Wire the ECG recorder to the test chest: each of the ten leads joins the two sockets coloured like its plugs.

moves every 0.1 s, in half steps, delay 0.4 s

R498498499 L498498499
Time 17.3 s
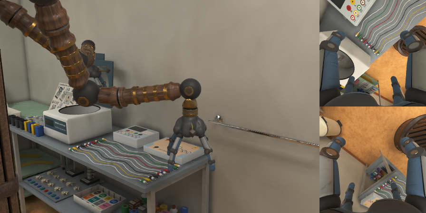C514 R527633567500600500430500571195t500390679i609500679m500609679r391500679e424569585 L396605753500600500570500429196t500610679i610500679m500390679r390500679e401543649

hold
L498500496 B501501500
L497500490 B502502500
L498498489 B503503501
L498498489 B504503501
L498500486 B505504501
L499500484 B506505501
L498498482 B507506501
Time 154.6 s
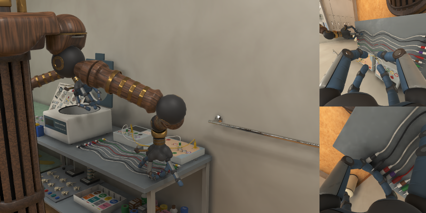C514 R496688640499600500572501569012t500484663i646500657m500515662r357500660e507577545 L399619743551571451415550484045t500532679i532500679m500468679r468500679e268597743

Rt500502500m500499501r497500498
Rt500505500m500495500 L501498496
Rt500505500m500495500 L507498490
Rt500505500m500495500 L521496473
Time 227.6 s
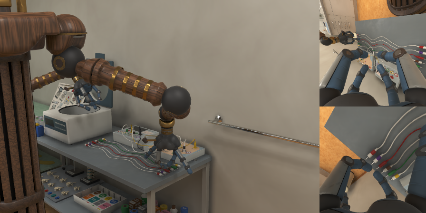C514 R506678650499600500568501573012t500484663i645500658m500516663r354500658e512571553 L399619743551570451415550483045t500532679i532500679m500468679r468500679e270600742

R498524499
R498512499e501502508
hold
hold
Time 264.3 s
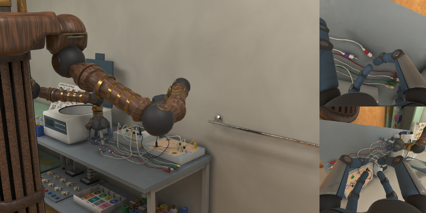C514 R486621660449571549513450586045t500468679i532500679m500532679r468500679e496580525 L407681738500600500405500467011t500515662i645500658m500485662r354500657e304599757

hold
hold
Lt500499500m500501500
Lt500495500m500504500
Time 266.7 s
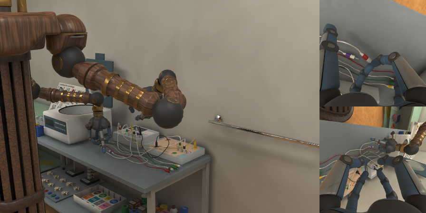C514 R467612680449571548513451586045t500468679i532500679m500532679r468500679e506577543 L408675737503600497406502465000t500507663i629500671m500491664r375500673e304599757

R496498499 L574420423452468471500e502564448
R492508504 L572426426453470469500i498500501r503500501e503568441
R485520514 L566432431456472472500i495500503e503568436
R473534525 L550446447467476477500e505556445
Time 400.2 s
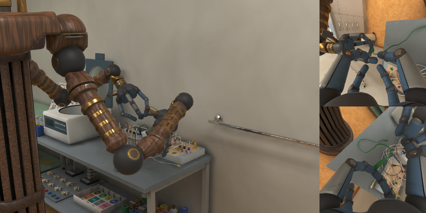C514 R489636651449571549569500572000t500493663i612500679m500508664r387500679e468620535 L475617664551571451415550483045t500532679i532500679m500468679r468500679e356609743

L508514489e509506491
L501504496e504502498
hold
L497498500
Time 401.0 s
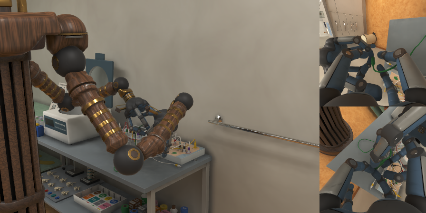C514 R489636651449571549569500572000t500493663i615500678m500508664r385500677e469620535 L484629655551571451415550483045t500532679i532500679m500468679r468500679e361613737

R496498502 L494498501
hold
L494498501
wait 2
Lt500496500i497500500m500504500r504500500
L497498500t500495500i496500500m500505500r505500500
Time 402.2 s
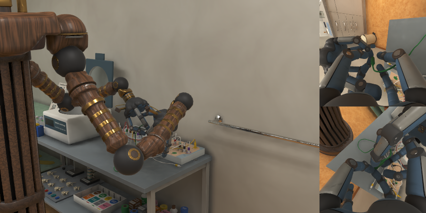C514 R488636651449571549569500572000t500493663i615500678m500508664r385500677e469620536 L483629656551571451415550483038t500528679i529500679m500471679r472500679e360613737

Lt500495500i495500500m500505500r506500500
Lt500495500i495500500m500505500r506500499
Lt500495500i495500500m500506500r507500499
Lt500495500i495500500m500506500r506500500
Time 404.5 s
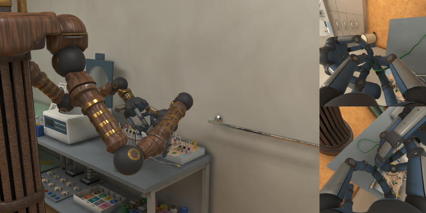C514 R488636651449571549569500572000t500490664i615500678m500509663r385500677e468620536 L483629656552570452416551483006t500513678i514499678m500488678r489499678e360613737

Ri513500490r485500489
Ri511500491r489500492
Ri506500496r493500494
R498500499i508500493r497500497 Li464503471r537503472
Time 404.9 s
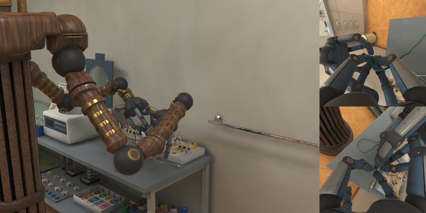C514 R488636651449571549569500572011t500485663i631500669m500515663r368500668e468620536 L483629656552570452416551482006t500513679i514499678m500488678r489500678e360613737

R501502496 Lt500469477i459503466m500541466r541503466
R507506490i507500493 L496500499t500466473i456503460m500544460r545502460
R513506485i509500492 L493500503t500470479i461503468m500539468r539502469
R521496478i506500495 L482498515t500472481i464503471m500536472r536503472
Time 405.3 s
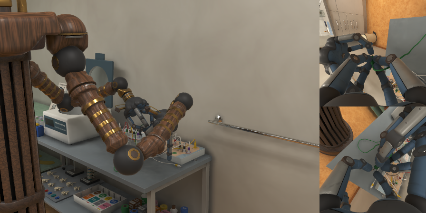C514 R488636651449571549569500572012t500485663i639500664m500516663r356500659e468620535 L483629656552570452416551483006t500513679i514499678m500488678r489500678e360613737

R529482469i505500495 L471498531500498500500
R534472463i501500499 L458500556499488504500e452506515
R535470461i501500499 L452502581499478512500
R523474477502496497500i503500497 L458506605496464519500t500470478i461503468m500538469r539503469
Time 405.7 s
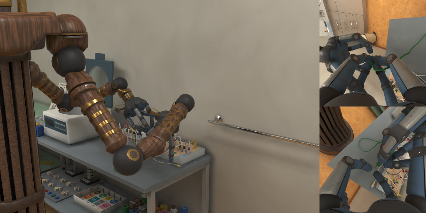C514 R491637649449570549569500572012t500485663i644500660m500516663r355500658e468619534 L483629657552570452416551483006t500513679i514500678m500488678r489500678e358614738

R508478496507488493500i503500498 L469510620496452527500t500467475i457503463m500542464r543502464
R487480522516476484500e518492510 L477512630495444531500t500464471i454503457m500545458r546502458e479488519
R470476543524466476500i501500499e518498520 L482512634494438533500t500462470i452503455m500547456r548502456e491480523
R458472556531458470500e518502530 L482512637495438535500e502476521
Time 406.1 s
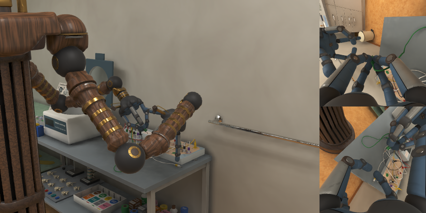C514 R499632641449570549569500572012t500485663i644500659m500516663r355500658e471615531 L474630671554573458416546472006t500514679i514500678m500488678r489500678e345616740

R455470561535454468500 L480510635496438534500t500463470e511474522
R457472558531458470500 L482510634496436534500e517470524
R461476548527464475500 L483512635496436534500t500463471i453500456m500548454r549500453e524464524
R473482532520476482500 L483510635496438534500e529460525
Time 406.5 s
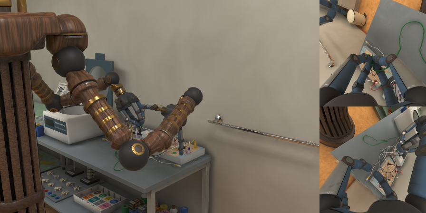C514 R496627647448571548551480584012t500485663i646500657m500516663r355500658e475614535 L469633700550583476428525436005t500513678i514500678m500489678r489500678e341614744

R484490516511488491500 L483510635497438532500e535456527
R493494507505494496500 L483510635497438532500e542454524
L484512633497438532500e547450523
L485518622496442529500e549452517
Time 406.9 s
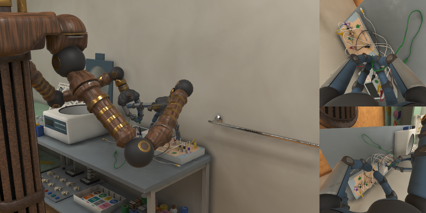C514 R487622659448571548517453587012t500485663i646500657m500516663r355500658e479615541 L465636730535593492461507408005t500513678i514499678m500488678r489499678e345607749

L486526607497450525500e546460511
R497498498 L490542576499466519500e536478501
L494556543502480511500e525496493
L496558517
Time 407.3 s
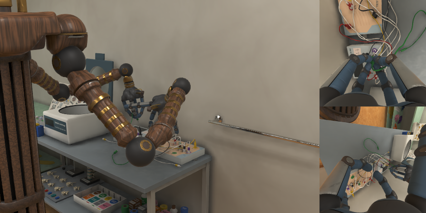C514 R486621660449571549512450586012t500485663i646500657m500516663r355500658e479615542 L461640760513599500505499400005t500513678i514499678m500488678r490499678e353598754

L497552505502498501500
L497536500t500466473i455501459m500546458r547501457
L498518499501500498500t500470478i460501467m500540466r541501465
Lt500473481i464501472m500537471r538501470
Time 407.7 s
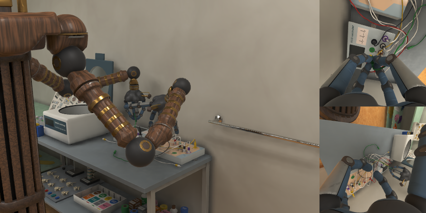C514 R486621660449571549513450586012t500485663i646500658m500516663r355500658e479615541 L459650774500600499528499404005t500513678i514499678m500488678r490499678e357596753

hold
hold
hold
hold
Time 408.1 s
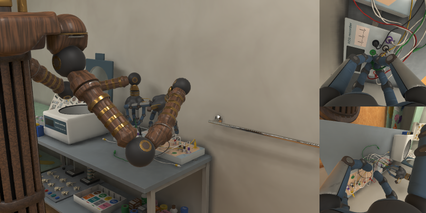C514 R486621660449571549513450586012t500485663i646500658m500516663r355500658e479615541 L459657774500600499528499404005t500513678i514499678m500488678r489499678e357598752

L495500497
L495504497
L494508498
L494512498
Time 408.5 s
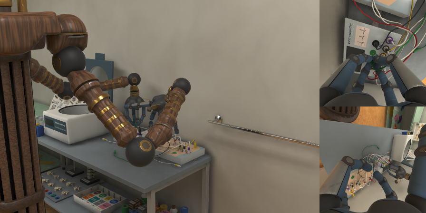C514 R486621660449571549513450586012t500485663i646500658m500516663r355500658e479615541 L459657774500600500528500404006t500513678i514499678m500488678r489499678e357598752

L496516499
L497518500
L498518499
L498516499
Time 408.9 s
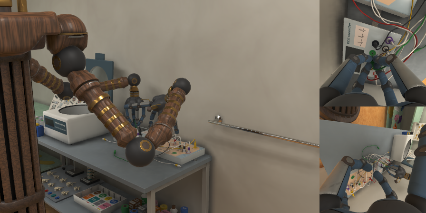C514 R486621660449571549513450586012t500485663i646500658m500516663r355500658e479615541 L458659774500600500528500404006t500513678i514499678m500488678r489499678e356599751

L497510500
L497506500
Lt500471480i462501469m500539468r540501467
Lt500468476i458501463m500543462r544501461
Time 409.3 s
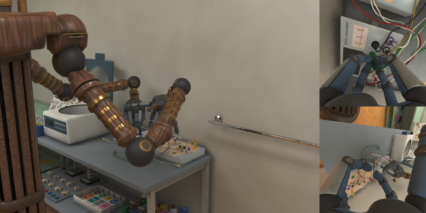C514 R486621660449571549513450586012t500485663i646500658m500516663r355500658e479615541 L458663774500600499528499404006t500513678i514499678m500488678r489499678e357601750

Lt500465473i454501458m500547457r547501456
Lt500464471i452501456m500548454r549501453
L496502499
hold
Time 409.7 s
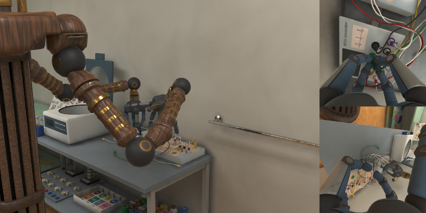C514 R486621660449571549513450586012t500485663i646500658m500516663r355500658e479615542 L459664774500600500528500404005t500513678i514499678m500488678r489499678e357601750

L496504499
L497506500
L497510500e503496502
L497516498
L496522499
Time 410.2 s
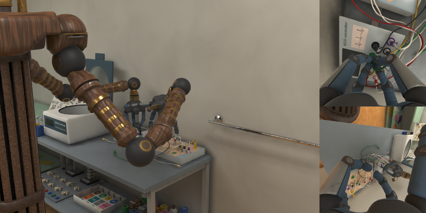C514 R486621660449571549513450586012t500485663i646500658m500516663r355500658e479615542 L458664774500600500528500404005t500513678i514499678m500488678r489499678e357601750

L496526499
L496530499
L498528499
L497530498
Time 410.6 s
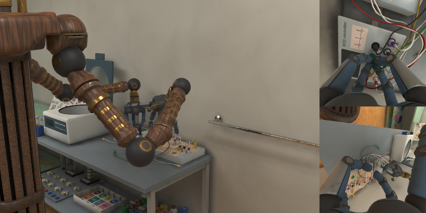C514 R486621660449571549513450586012t500485663i646500658m500516663r355500658e479615542 L458666774501600500528500404005t500513678i514499678m500488678r490499678e356601750

hold
L496530499
hold
hold
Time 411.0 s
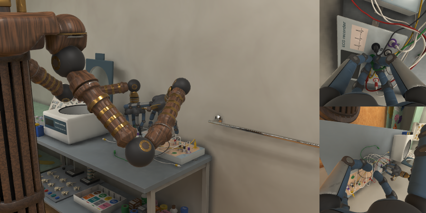C514 R486621660449571549513450586012t500485663i646500658m500516663r355500658e479615542 L459667774501600500528500404005t500513678i514499678m500488678r490499678e357602749

L496520499t500467475i456501461m500544460r545501460
L496512499t500482487i473501480m500526480r526501480
L496506499t500501498i497501497m500501497r500501497
L497502498t500508501i506501501m500491501r490501501
L495500497t500508502i507501502m501490502r489501502
L495498497t500507502i507501502m501490503r489501503
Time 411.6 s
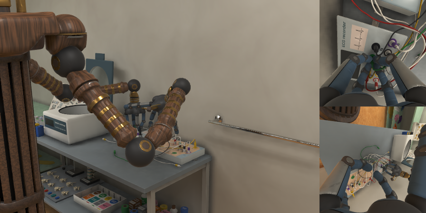C514 R486621660449571549513450586012t500485663i646500658m500516663r355500658e479615542 L459667774501600500528500404006t500513678i514499678m500488678r489499678e357602749

L496494499t500502500i503500501m500496501r492501502
L496488499t500499500m500501500r494500502
L496472499i499500499
L497450500t500499500e505478513
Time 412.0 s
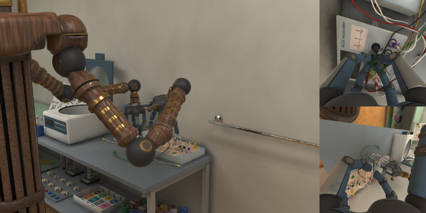C514 R487621660449571549513450586012t500485663i646500658m500516663r355500658e479615542 L459667774500600500528500404023t500522679i521500679m500479679r481500678e357602749

L497426500i499500500r499500501e505468521
L495412497r503500499e507466522
L485414487r504500499e500474517
L478424479e491474520
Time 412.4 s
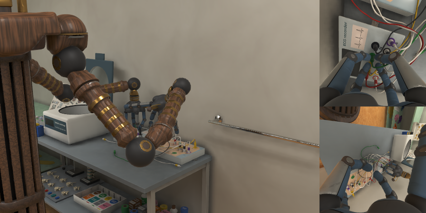C514 R486621660449571549513450586012t500485663i646500658m500516663r355500658e479615541 L458661774500600500528500404022t500521679i521500679m500479679r475500680e356600751

L480450483e491472520
L489476492e497476515
L495492497e503486507
hold
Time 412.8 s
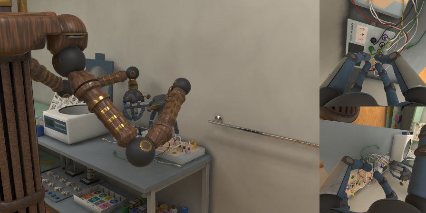C514 R486621660449571549513450586012t500485663i646500658m500516663r355500658e479615541 L456643771501600500528500404022t500521679i521500679m500480679r478500679e354595755

hold
hold
Rt500499500
Rt500488508i495500504m500511508r504500504
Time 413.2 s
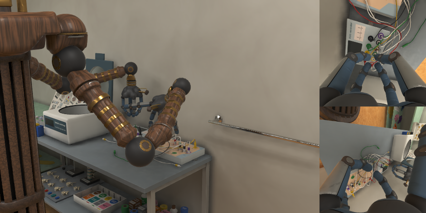C514 R486621660449571549513450586012t500485663i646500658m500516663r355500658e479615541 L455640770500600500528500404022t500521679i521500679m500480679r479500679e353592757

Rt500461518i484500512m500541519r516500512
Rt500433518i472500517m500572518r528500517
Rt500429507i470500516m500576507r530500516
Rt500446497m500555497r520500510
hold
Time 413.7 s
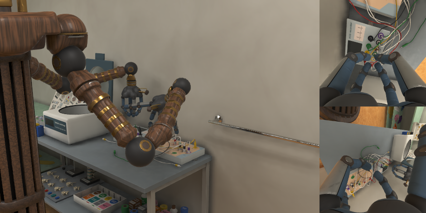C514 R486621660449571549513450586042t500469674i640500662m500530673r360500662e479615541 L455640770500600500528500404022t500521679i521500679m500480679r479500679e353592757

Rm500510497
hold
Rr501500500 Lt500501500i501500500m500499500
Lt500513504i516500506m500487504r483500506
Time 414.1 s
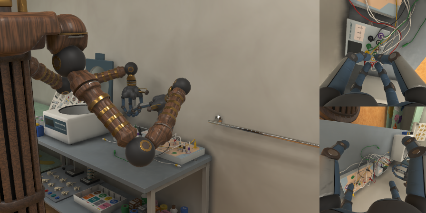C514 R486621660449571549513450586194t500393680i611500678m500607680r388500678e479615541 L455640770500600500528500404022t500521679i521500679m500480679r479500679e353592757

Lt500542509i557500509m500458509r440500509
Lt500559506i596500495m500430504r409500497
Lt500566497i600500475m500427495r406500479
Lt500549491i568500471m500450491r439500476
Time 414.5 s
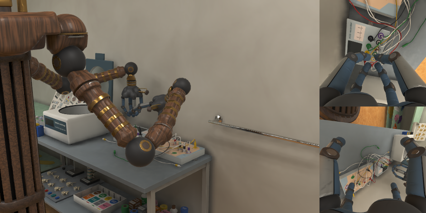C514 R486621660449571549513450586195t500390679i610500678m500610679r390500679e479615541 L455640770500600500528500404028t500524680i525500681m500477680r475500681e353592757

Li531500481
Li514500489r486500490
Lr488500490
Rt500501500i498500501 Lt500499500
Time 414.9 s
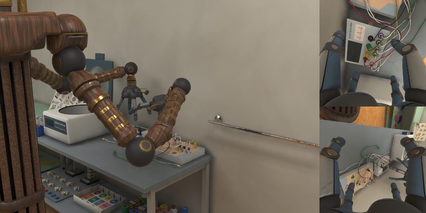C514 R486621660449571549513450586195t500390679i610500678m500610679r390500679e479615541 L455640770500600500528500404182t500600683i632500668m500399682r373500672e353592757

Rt500506500i493500501m500494500r506500500 Lt500485500m500506500
Rt500512500i487500501m500488500r512500500 L497500498500502500500t500486500m500511500e500488507
Rt500511500i489500500r511500500 L493500493500508500500t500490500m500511500e494478515
Rt500508499i490500499m500490499r511500499 L488500489500514500500t500495499m500510499e490482515
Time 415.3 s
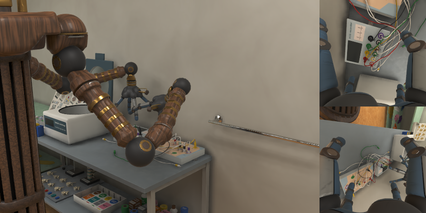C514 R486621660449571549513450586195t500390679i610500679m500610679r390500679e479615541 L455640770500600500528500404196t500610679i645500658m500391679r356500659e353592757

Rt500505499i490500499m500490499r511500499 L484502484500522500500t500496500m500511500e487494508
Rt500505500i489500500m500489500r511500500 L480502476500532500500t500496500m500511500e485500504
Rt500506500i488500500m500488500r512500500 L476504471498538499500t500494500m500512500e483502503
Rt500508500i488500500m500488500r513500500 L476506468498542499500t500493500m500511500
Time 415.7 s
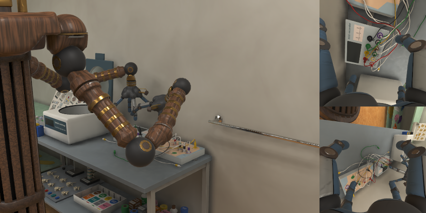C514 R486621660449571549513450586173t500404679i596500679m500596679r404500679e479615541 L454640769500600500523500403171t500594679i646500658m500404679r354500657e351589760

Rt500508500i488500500m500488500r512500500 L474506467500544500500t500492500m500511500
Rt500509500i488500500m500488500r512500500 L474506467500544500500t500493500m500512500
Rt500509500i488500500m500488500r512500500 L475504466500544500500t500493500m500512500
Rt500509500i488500500m500488500r512500500 L474504467499544502500t500492500m500512500e485496507
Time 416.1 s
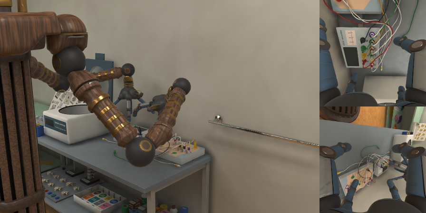C514 R486621660449571549513450586150t500412679i581500679m500582679r420500679e479615541 L450642763501600500495500400149t500587679i646500658m500419679r354500657e346589761

Rt500509500i488500500m500488500r512500500 L474506467499544502500t500492500m500512500e485492507
Rt500509500i488500500m500488500r512500500 L476506468499544502500t500492500m500512500e484494506
Rt500511500i488500500m500488500r512500500 L474506467500544500500t500491500m500512500e485498504
Rt500512500i488500500m500488500r512500500 L474506467500544500500t500489500m500512500e485498504
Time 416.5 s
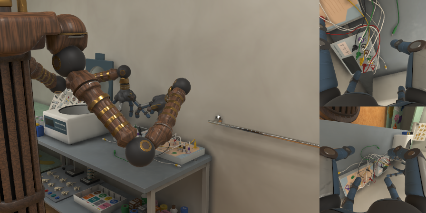C514 R486621660449571549513450586124t500423679i567500679m500567679r434500679e479615542 L445643756501600500461500408125t500577679i646500658m500433679r354500657e341590762

Rt500512500i488500500m500488500r512500500 L474504467499544502500t500488500m500513497e485496504
Rt500512500i488500500m500488500r512500500 L475504466499544502500t500488500m500513492e487494505
Rt500512500i488500500m500488500r512500500 L474506467498542499500t500488500m500511490e487496505
Rt500512500i487500500m500487500r512500500 L474506467500542500500t500487498m500511487e487496505
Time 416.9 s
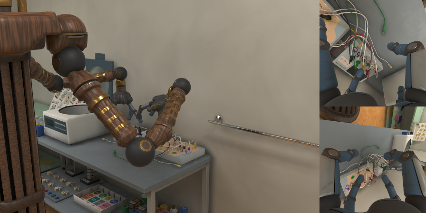C514 R486621660449571549513450586096t500437679i552500679m500552679r449500679e479615542 L440645749501600501432501427099t500566679i646500658m500447679r354500657e337589763

Rt500512500i494500500m500494500r505500500 L474506467499544502500t500487493m500511491e489494505
Rt500512500i495500500m500494500r505500500 L476508468499542502500t500488490m500511495e489492505
Rt500512500 L478518472500536500500t500491489m500510499
Rt500506497i487500495m500486495r513500495 L482532477500530500500t500488491m500512500
